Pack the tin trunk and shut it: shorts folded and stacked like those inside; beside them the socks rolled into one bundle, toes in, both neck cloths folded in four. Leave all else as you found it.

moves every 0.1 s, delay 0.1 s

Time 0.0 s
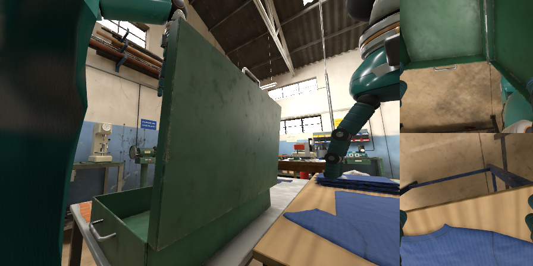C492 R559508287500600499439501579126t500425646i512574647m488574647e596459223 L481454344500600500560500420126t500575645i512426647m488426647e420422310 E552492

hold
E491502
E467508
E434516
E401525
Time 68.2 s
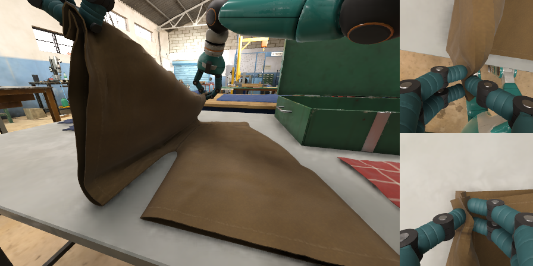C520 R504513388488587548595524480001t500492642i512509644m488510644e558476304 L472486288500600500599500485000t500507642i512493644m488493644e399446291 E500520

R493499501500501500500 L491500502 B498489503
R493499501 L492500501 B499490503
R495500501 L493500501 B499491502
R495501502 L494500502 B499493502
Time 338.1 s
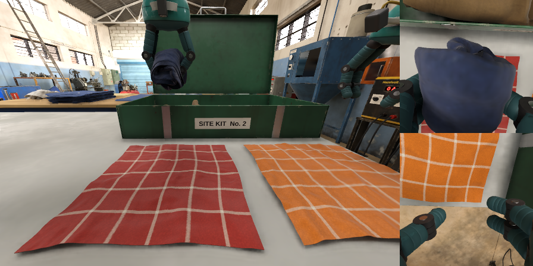C520 R583508321500598517482483597044t500469646i512530646m488530647e631451253 L483498336500599514600500500017t500517646i512483647m488483647e415455300 E500520

B503490500
B503490501
B503491501
B503491501
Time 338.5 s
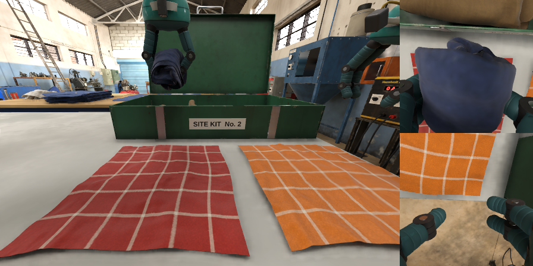C520 R583508321500598517482483597044t500469646i512530646m488530647e631451253 L483498336500599514600500500017t500517646i512483647m488483647e415455300 E500520

B503492500
B503492500
B502493500
B502495501
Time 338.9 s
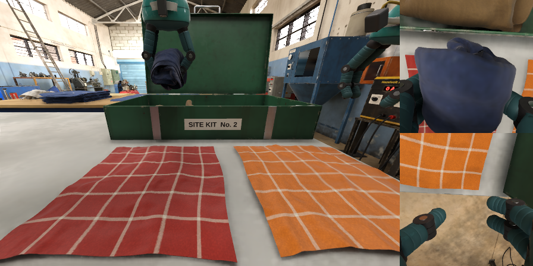C520 R583508321500598517482483597044t500469646i512530646m488530647e631451253 L483498336500599514600500500017t500517646i512483647m488483647e415455300 E500520

B501496501
hold
hold
B501499500
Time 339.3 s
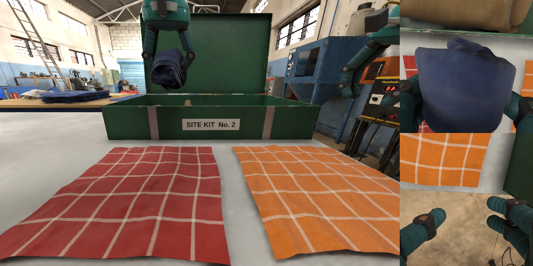C520 R583508321500599517482483597044t500469646i512530646m488530647e631451253 L483498336500599514600500500017t500517646i512483647m488483647e415455300 E500520

B501498500
B501496500
B502495500
B502494500
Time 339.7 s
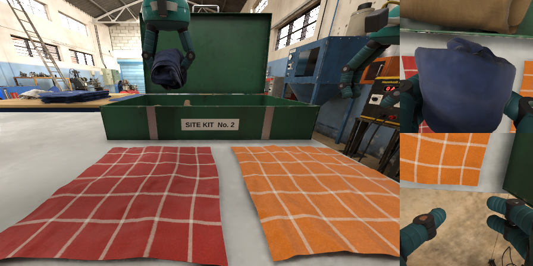C520 R583508321500598517482483597044t500469646i512530646m488530647e631451253 L483498336500599514600500500017t500517646i512483647m488483647e415455300 E500520

B502493501
B503491501
B503490501
B503490500
